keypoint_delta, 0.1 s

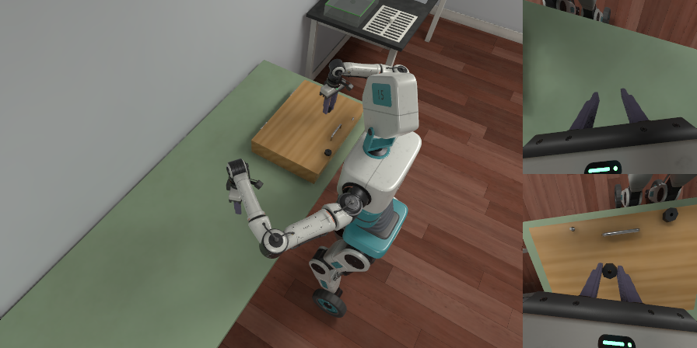R 339 1429 1416, -1 100 0, -76 0 -66, 34. L -85 1409 844, 0 100 0, -19 0 -98, 52. Base. Camera 1621, 0 81 58, 100 0 0

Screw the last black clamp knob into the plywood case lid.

R500500500474500478525500522 L500500500 B500500493
